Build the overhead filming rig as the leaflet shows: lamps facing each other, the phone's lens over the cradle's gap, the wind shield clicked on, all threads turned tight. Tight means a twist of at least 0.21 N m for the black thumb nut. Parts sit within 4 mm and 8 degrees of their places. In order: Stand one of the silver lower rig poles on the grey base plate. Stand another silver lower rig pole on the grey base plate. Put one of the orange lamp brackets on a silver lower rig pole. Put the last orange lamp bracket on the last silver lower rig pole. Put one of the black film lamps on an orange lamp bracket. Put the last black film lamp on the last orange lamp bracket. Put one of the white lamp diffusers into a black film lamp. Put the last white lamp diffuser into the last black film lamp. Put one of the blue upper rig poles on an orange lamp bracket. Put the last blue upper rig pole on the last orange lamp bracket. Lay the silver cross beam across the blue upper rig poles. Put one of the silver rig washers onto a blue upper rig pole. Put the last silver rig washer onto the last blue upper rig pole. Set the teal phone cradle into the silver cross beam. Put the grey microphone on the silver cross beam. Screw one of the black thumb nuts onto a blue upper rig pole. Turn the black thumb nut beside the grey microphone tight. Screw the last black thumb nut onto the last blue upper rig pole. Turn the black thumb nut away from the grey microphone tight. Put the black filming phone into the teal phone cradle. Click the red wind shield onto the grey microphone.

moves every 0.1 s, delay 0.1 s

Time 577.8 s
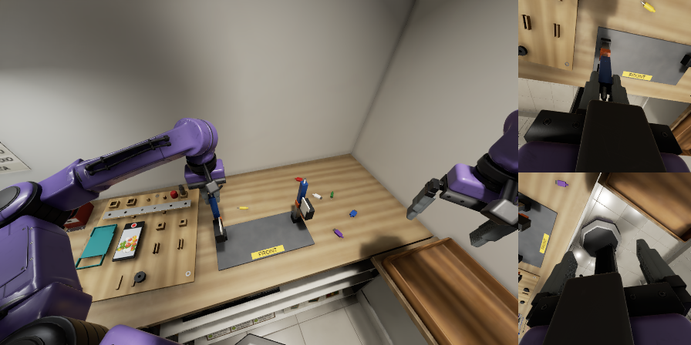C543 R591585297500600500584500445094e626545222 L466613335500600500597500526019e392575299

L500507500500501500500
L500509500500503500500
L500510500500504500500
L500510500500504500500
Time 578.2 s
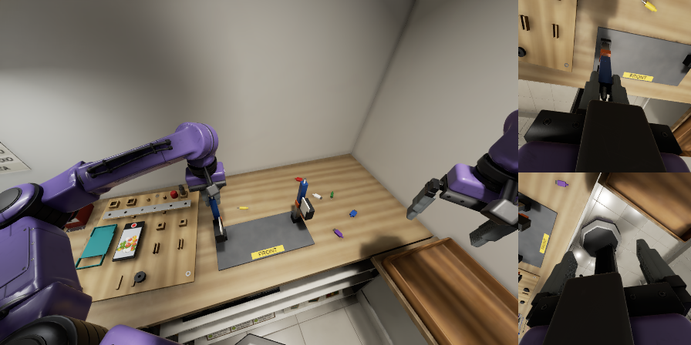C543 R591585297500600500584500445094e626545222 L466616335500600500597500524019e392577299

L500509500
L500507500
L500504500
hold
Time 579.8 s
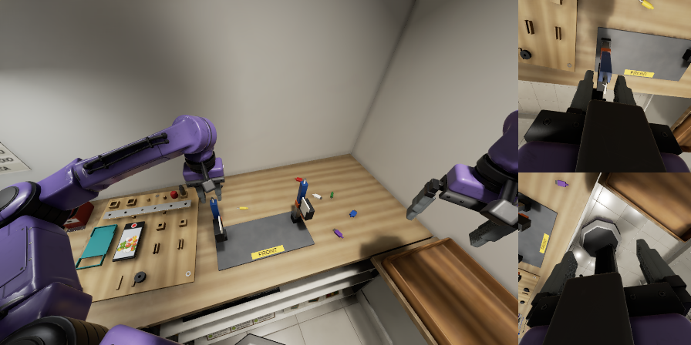C543 R591586297500600500584500445094e626545222 L464607336500600500598500518034e391573299

L464496513500519500500
L459509514500521500500
L460516514500522500524e483514482
L461522513500522501500
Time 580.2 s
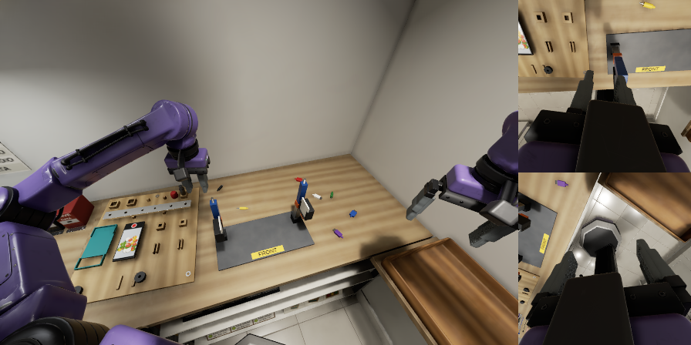C543 R591586297500600500584500445094e627545222 L452606340501600500600499495034e386575292

L462526513500522501500
L462529513500522501500
L461531514500522500500
L460532514500523500500
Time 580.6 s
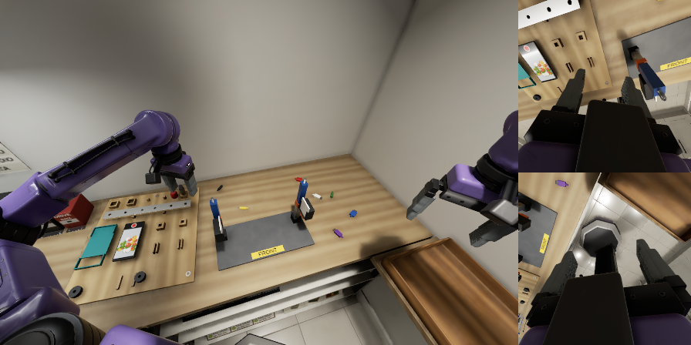C543 R591586297500600500584500445094e626545222 L439614345500600500595500469058e381579286

L459532514500523500500
L460532514501523500500
L460532514501523500500
L460531514501523500500
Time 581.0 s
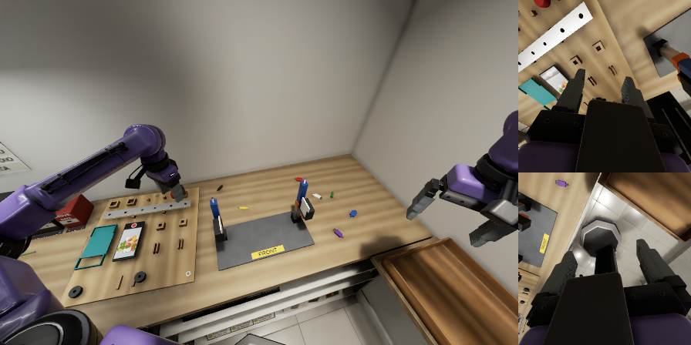C543 R591586297500600500584500445094e627545222 L425626350501600500583499444058e378580280

L460531514501523501500
L460532514501522501500
L460532514500522501500
L460532515500522500500
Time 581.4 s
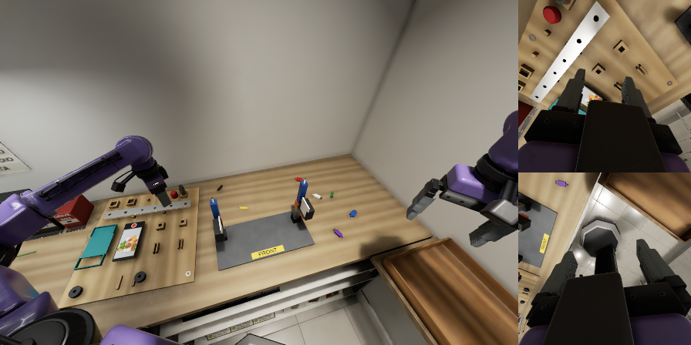C543 R591586297500600500584500445094e627545222 L411637355500600500564500423058e376581278

L460532515500523500500
L460532515501523500500e503510503
L460532514501523500500
L460532514501523500500
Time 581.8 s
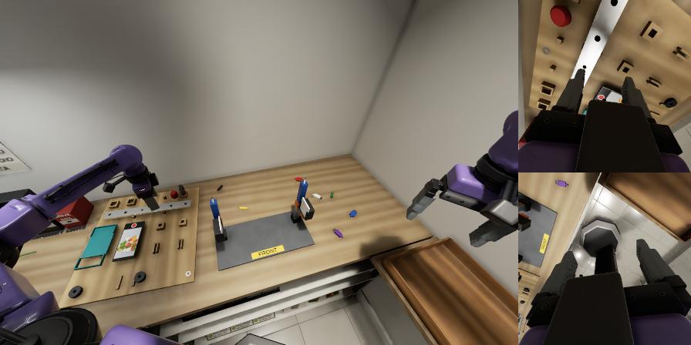C543 R591586297500600500584500445094e627545222 L396649360500600499541499409058e377584279

L463530513501521500500
L474521509501515501500
L488510505
hold
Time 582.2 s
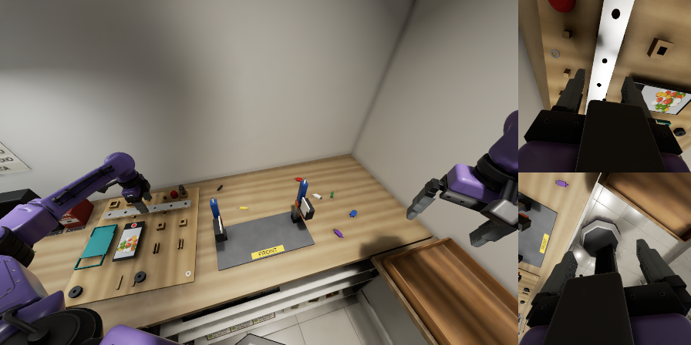C543 R591585297500600500584500445094e627545222 L385658364500600500519500402058e379587282

hold
L501499500500500500500
hold
hold
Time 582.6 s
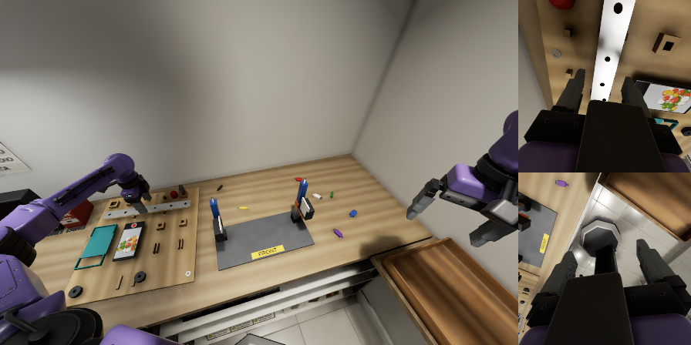C543 R591585297500600500584500445094e626545222 L384658364500600500518500402058e379587282

L501509500
L501518500
L501525499
L500525500
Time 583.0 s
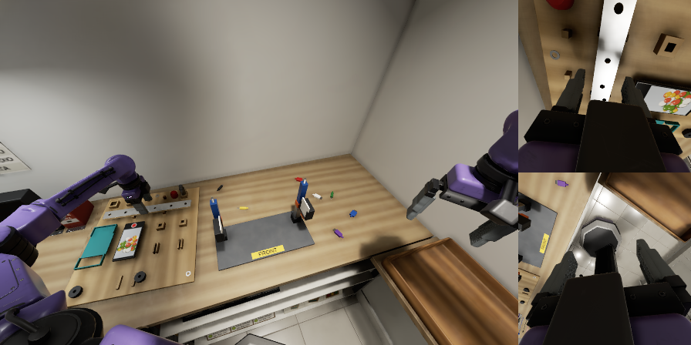C543 R591585297500600500584500445094e626545222 L384662364500600500518500402058e380588283

L500517500
hold
hold
hold
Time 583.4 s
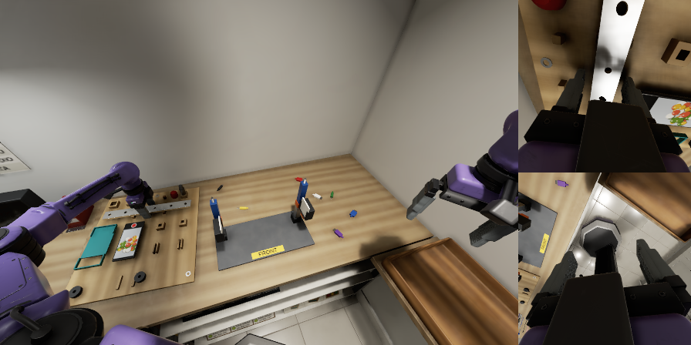C543 R591585297500600500584500445094e627545222 L384667364500600500518500402058e381589283

L500500500500500500460
L500500500500500500460
L500500500500500500462
hold
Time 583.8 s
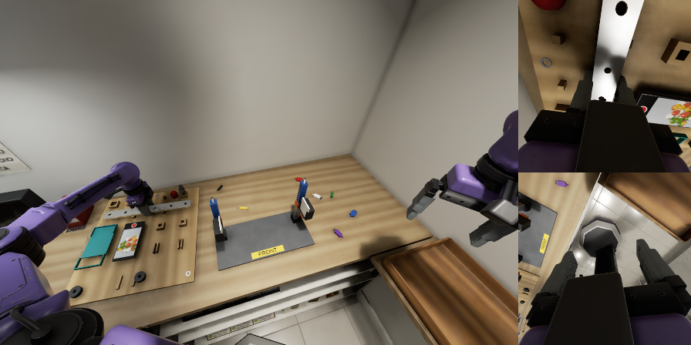C543 R591585297500600500584500445094e626545222 L384667364500600500518500402035e380589283

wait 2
L504488500
L511475498
L526465496500499500500
L541462493
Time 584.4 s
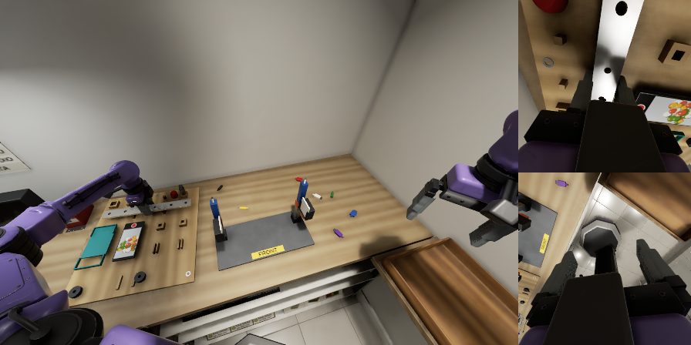C543 R591585297500600500584500445094e627545222 L387663364500600500518500402035e379587282

L552462491e498496497
L555463490500499499500
L555465490
L554465491
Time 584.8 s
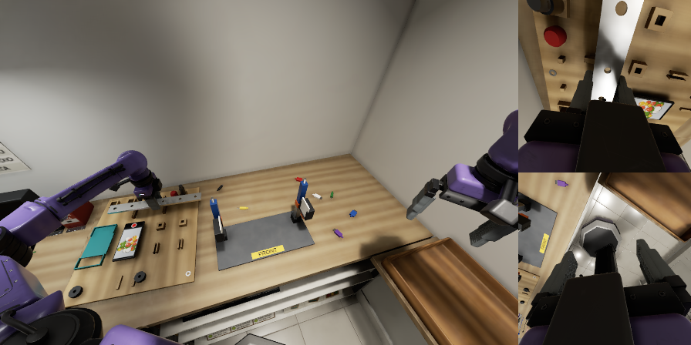C543 R591586297500600500583500445094e626545222 L404650361500600500520501402035e378585281

L555465491
L555464491499499500500
L556464491
L556464491500499500500
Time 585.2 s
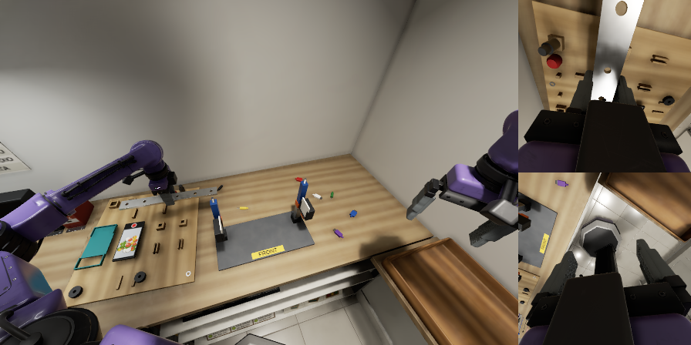C543 R591586297500600500583500445094e627545222 L423638358500600500521500402035e381584286

L556465491e516500522
L556465490500499499500
L555465490
L555465490
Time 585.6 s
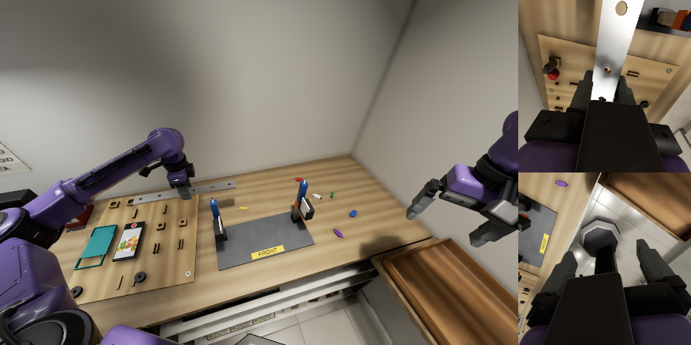C543 R591586297500600500584500445094e627545222 L442626354500600500522500403035e387584294

L555465491500499500500
L555465491e531487529
L556467491500499500500e533486529
L557470490e536485526
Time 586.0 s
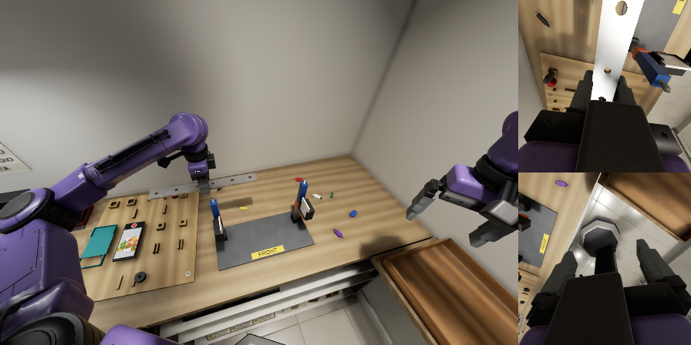C543 R591586297500600500583500445094e627545222 L461614351500600500524500403035e397579304

L559477489500499500500e539484525
L562484489e541488523
L563491489
L562496490500499499500
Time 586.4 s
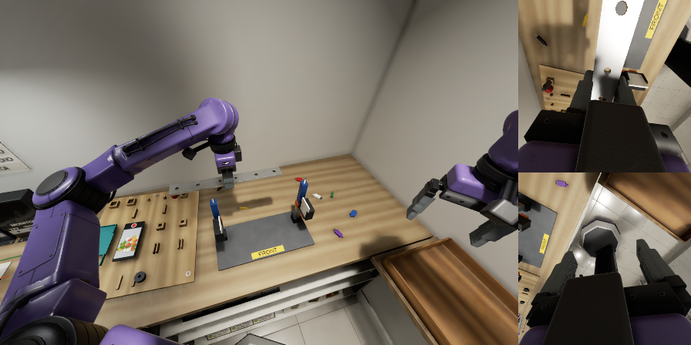C543 R591585297500600500584500445094e627545222 L482607348499600500525500403035e412574313

L555502491
L544506492e533501510
L526506495e521504506
L511503497e510506503
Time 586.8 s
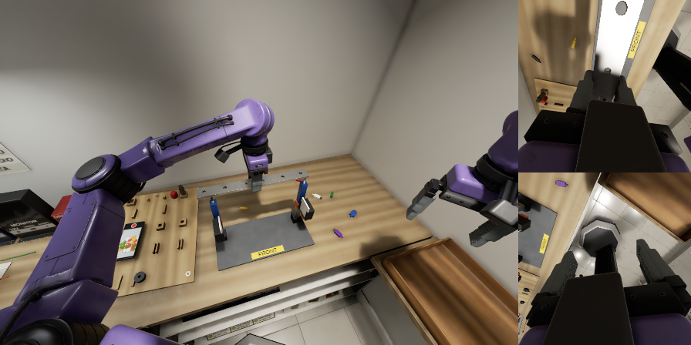C543 R591585297500600500583500445094e626545222 L500607345499600500526500403035e425572317

Le503502501
hold
hold
L500501500
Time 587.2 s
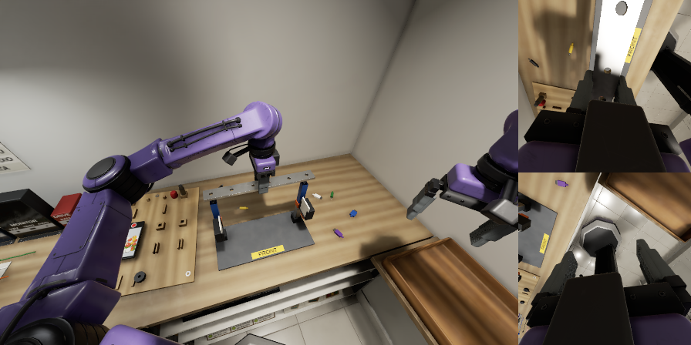C543 R591585297500600500584500445094e627545222 L502608344500600500526500403035e426573317

L501503500
L500504500
L500504500
L499504500
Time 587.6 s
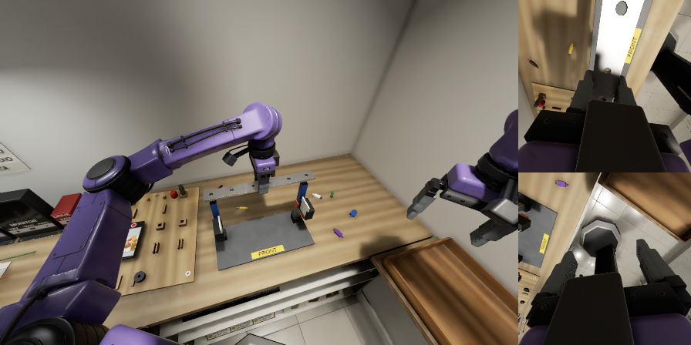C543 R591585297500600500584500445094e626545222 L502609344500600500526500403035e425574317

L500505500
L500510499
L500515499
L500515499
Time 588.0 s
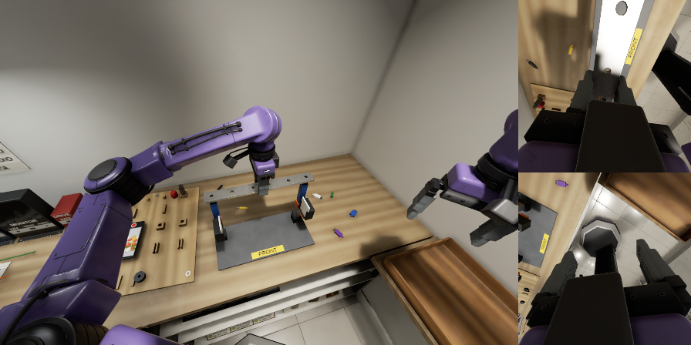C543 R591585297500600500584500445094e626545222 L502612344500600500526500403035e425576317

L499511500
hold
L500501500
hold
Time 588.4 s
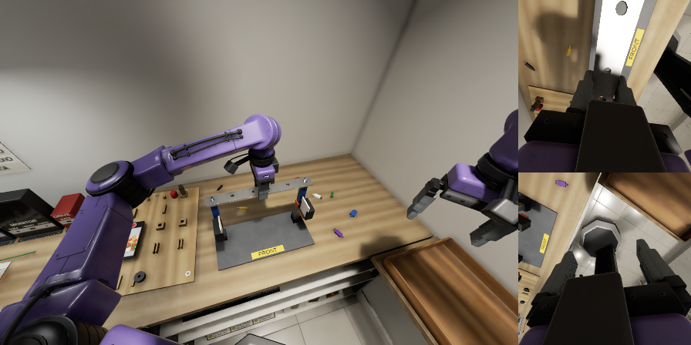C543 R591585297500600500583500445094e626545222 L502615344500600500526500403035e425577317

hold
L500502500500500500515
hold
hold
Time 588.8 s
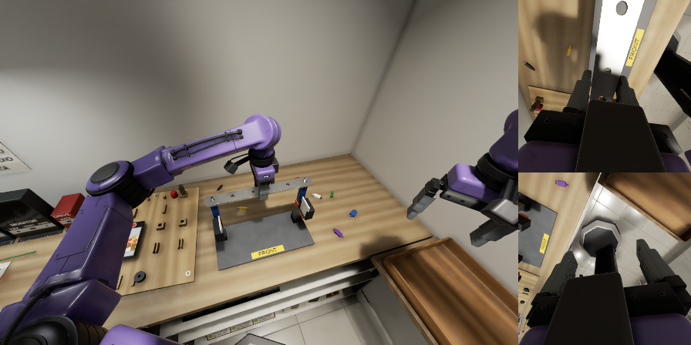C543 R591585297500600500584500445094e626545222 L502615344500600500526500403050e425577317

hold
L500497500
L499488500e500497500
L495478500
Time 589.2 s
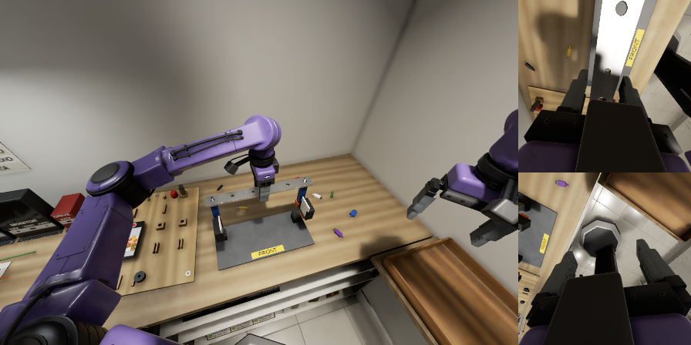C543 R591585297500600500584500445094e626545222 L502614344500600500526500403050e425577317

L480475500500499500500
L462478500
L446485497500498500500e455495484
L438489494500498500478e448500478
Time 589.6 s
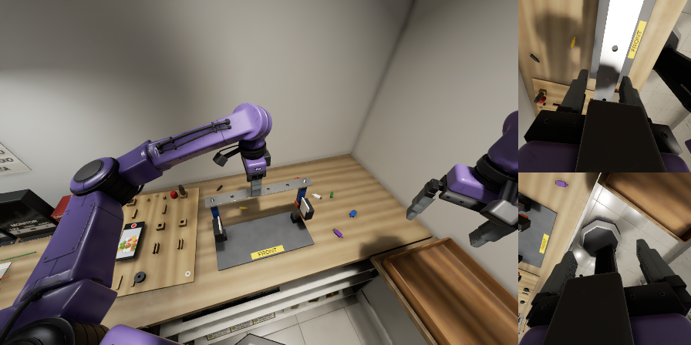C543 R591586297500600500584500445094e626545222 L491607344500600500527500404050e415573314

L435492488500497500500
L436494483
L440498475499498501500
L444505469499498501500
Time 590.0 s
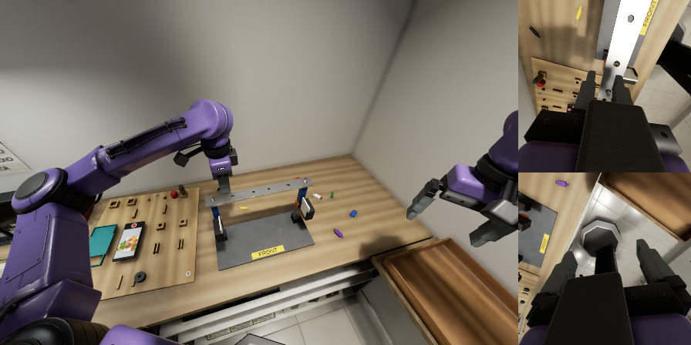C543 R591586297500600500584500445094e627545222 L470605339501600501529501404028e397573303

L450516465499497501500
L457528465
L467542468
L476552472499499500500
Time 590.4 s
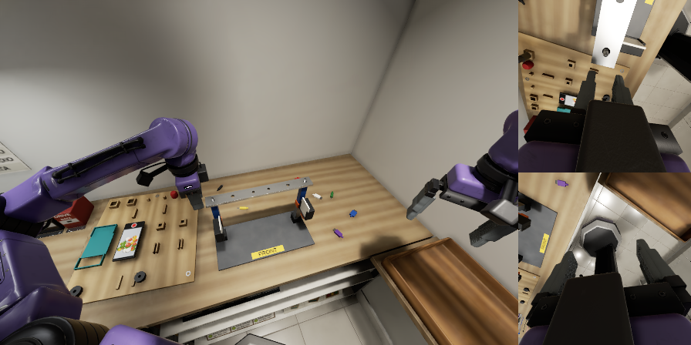C543 R591585297500600500584500445094e627545222 L454613328500600501532501405028e382576288

L481557474499499500500
L484558474
L485558473500499500500
L485558472500499500500
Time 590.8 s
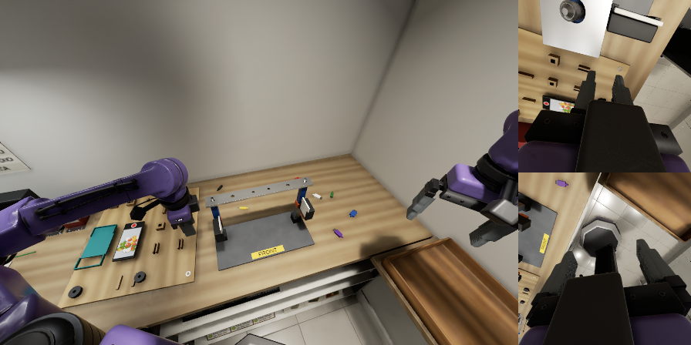C543 R591586297500600500583500445094e626545222 L448633318500600500533500406028e375578276

L486557471500499500500
L487556470500499500500
L488556470500499500500
L489553471
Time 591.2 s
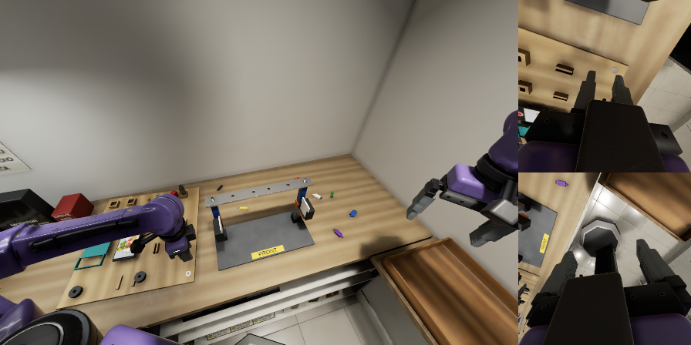C543 R591585297500600500584500445094e627545222 L443654308500600500535500406028e372579267

L493536479
L496517489
L499504497
hold
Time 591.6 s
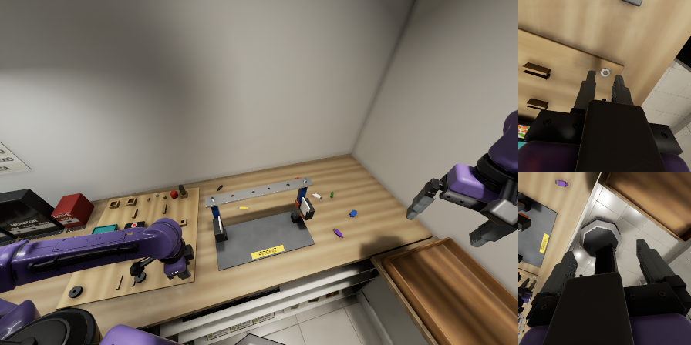C543 R591585297500600500583500445094e627545222 L441663303500600500535500406028e372579265

hold
L501513500
L501523500
L501522499
L500512500
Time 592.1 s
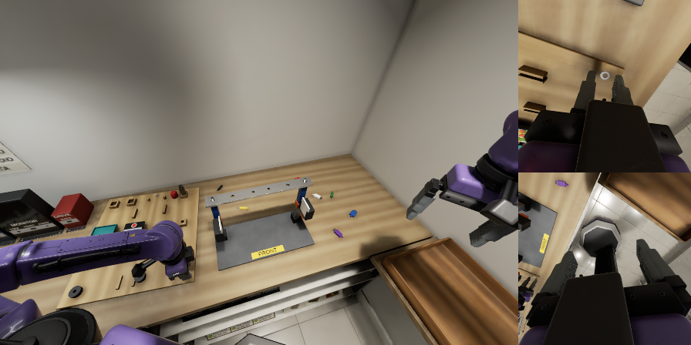C543 R591585297500600500584500445094e627545222 L441668303500600500535500406028e372581268

hold
hold
hold
L500501499500500500486
